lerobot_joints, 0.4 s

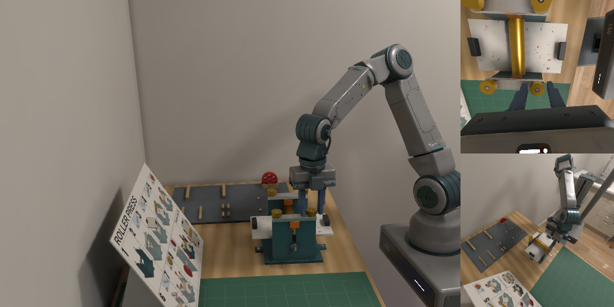R joints 65 27 89 116 150 -67 127, 447 42 158, 0 0 -100, -100 0 0, 37. Torso joints 401. Base. Camera 790 1138 753, -11 -93 -35, -99 14 -4
{"j1.pos": 65.3, "j2.pos": 27.3, "j3.pos": 89.3, "j4.pos": 116.0, "j5.pos": 150.0, "j6.pos": -66.7, "j7.pos": 126.5, "grip.pos": 34, "t1.pos": 401.5, "forward.pos": 0.0, "left.pos": 0.0, "turn_left.pos": 0.0}

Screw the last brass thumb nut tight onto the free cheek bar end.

{"j1.pos": 66.0, "j2.pos": 28.8, "j3.pos": 91.8, "j4.pos": 115.2, "j5.pos": 148.8, "j6.pos": -68.9, "j7.pos": 128.5, "grip.pos": 34, "t1.pos": 402.3, "forward.pos": 0.0, "left.pos": 0.0, "turn_left.pos": 0.0}
